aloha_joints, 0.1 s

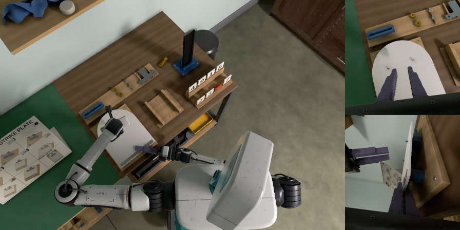R joints 21 -10 -75 61 -16 16 -57, 315 357 53, 19 98 1, 1 1 -100, 4. L joints 38 91 -47 122 -114 72 64, 417 457 134, 33 17 -93, 47 -88 0, 30. Torso joints 330. Base. Camera -6 170 1388, 35 0 -94, -3 -100 -1
[0.671, 1.580, -0.818, 2.125, -1.987, 1.259, 1.114, 0.23, 0.370, -0.180, -1.311, 1.068, -0.282, 0.275, -0.996, 0.03, 0.330, 0.000, 0.000, 0.000]

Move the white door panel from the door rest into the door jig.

[0.671, 1.581, -0.818, 2.127, -1.987, 1.259, 1.115, 0.23, 0.360, -0.180, -1.304, 1.077, -0.284, 0.265, -1.005, 0.17, 0.330, 0.000, 0.000, 0.000]
